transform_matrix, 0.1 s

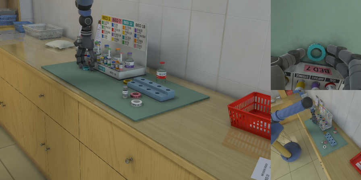R 555 -600 32, 1 0 -100, 57 82 0, 53, tips 0 -39 177, 15 37 178, -15 37 178. Base. Camera -1157 -1157 544, 93 14 -34, 17 -99 4
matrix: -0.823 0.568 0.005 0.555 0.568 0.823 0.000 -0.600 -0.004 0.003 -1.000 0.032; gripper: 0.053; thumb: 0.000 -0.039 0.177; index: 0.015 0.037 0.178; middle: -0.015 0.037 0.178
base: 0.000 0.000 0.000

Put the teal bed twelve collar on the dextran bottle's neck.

matrix: -0.823 0.568 0.008 0.555 0.568 0.823 0.000 -0.600 -0.006 0.005 -1.000 0.030; gripper: 0.035; thumb: 0.000 -0.034 0.177; index: 0.015 0.033 0.178; middle: -0.015 0.032 0.178
